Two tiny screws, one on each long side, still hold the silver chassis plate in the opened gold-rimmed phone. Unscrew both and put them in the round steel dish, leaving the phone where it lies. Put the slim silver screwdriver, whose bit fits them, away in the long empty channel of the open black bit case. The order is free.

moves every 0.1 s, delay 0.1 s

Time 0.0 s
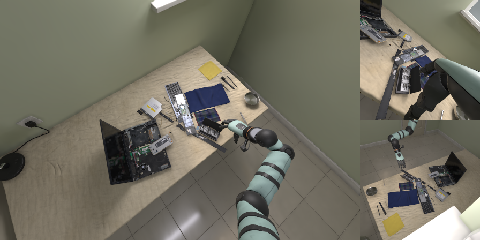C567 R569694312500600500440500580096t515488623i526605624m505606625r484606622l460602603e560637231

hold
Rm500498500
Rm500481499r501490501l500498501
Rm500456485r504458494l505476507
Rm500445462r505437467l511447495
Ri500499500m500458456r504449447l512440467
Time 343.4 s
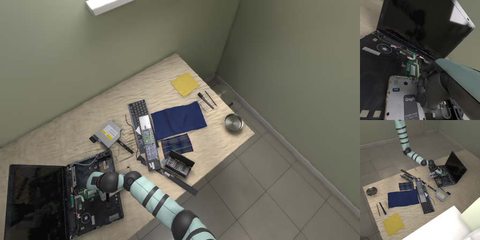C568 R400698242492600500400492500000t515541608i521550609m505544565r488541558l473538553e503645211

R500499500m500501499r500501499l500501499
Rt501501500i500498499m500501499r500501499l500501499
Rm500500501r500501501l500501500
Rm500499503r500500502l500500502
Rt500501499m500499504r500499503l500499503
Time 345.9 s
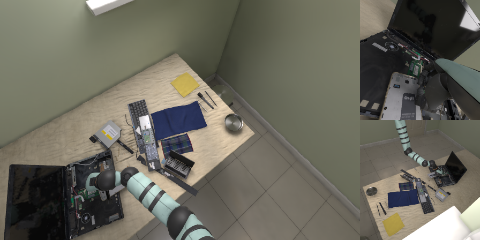C568 R400699242495600503401495486000t515536608i522557609m505544574r489540566l473537560e500643214

hold
Rt501500501
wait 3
R500502500t500499501
hold
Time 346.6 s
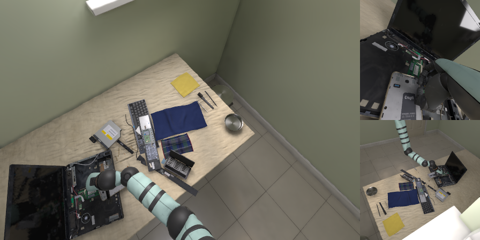C568 R400699242495600503401495486000t516536608i522557609m505544574r489540566l473537560e500643214

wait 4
Rt500502501i500497500
Rt500504500i500495500
hold
Rt500503500i500496500
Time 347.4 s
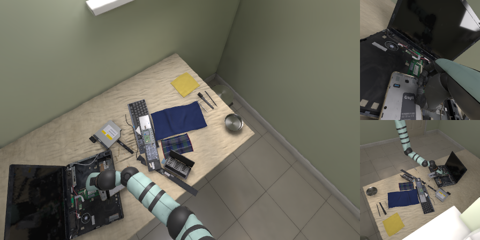C568 R400699242495600503401495486000t516538608i522554609m505544574r489540566l473537560e500643214

Rt500503500i500497500
Rt500499500i500499500
Rt500502499i500498498m500500499r500500499l500500499
Rt501504498i500496497m500500497r500500497l500500497
Rt501506497i500495496
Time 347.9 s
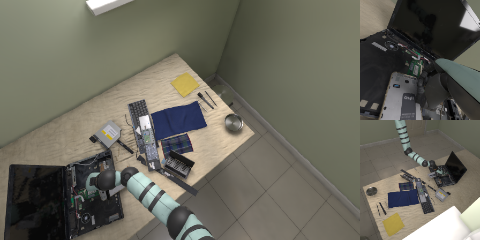C568 R399699242494600503401495486000t516539608i521551609m505544574r489540566l473537560e500643214

Ri500495497m500500497r500500497
R500500500m500500497r500500497l500500498
R500499500m500500497r500500497l500500498
Rm500500497r500500497l500500498
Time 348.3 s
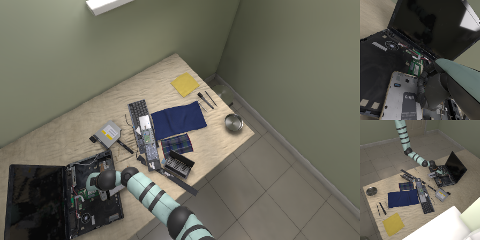C568 R400699242495600503401495486000t516541607i521550608m505544570r489540563l473537557e500643214

R500499500m500500497r500500497l500500498
R500499500m500500497r500501497l500501498
Rt501502499i500497499m500500497r500501497l500501498
Rt500500501i500499500m500501498r500501499
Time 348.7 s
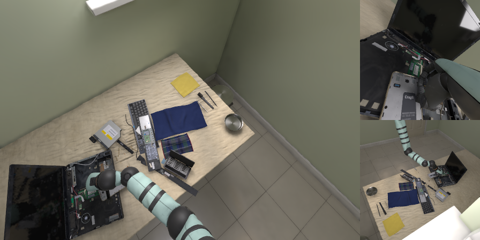C568 R400699242495600503401495486000t516541607i521550608m505544567r489540559l473537554e500643214

Ri500500501m500501500r500501501l500501500
Rm500500502r500501502
Rt500501499i500499499m500499503r500500502l500500501
Rt500502499r500500502l500500501
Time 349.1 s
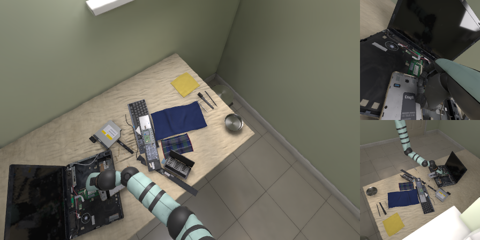C568 R400699242495600503401495486000t515540608i521551609m505544566r488542559l473539553e500643214

Rt501502499i500498499l500500501
Rm500500501r500500501l500500501
R500499500
R500498500
hold
R500499500
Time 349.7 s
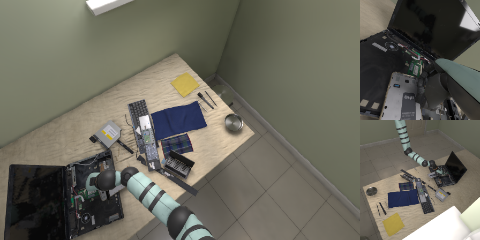C568 R400698242495600503401495486000t516540608i521550609m505544568r488541560l473539554e500643214

hold
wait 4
R500498500
R500497500
R500496500
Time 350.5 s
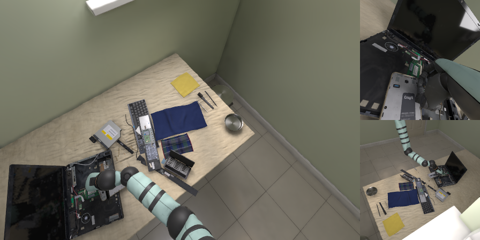C568 R400698242495600503401495486000t516540608i521550609m505544568r488541560l473539554e500643214

R500496500
R500496500
R500497500
R500498500
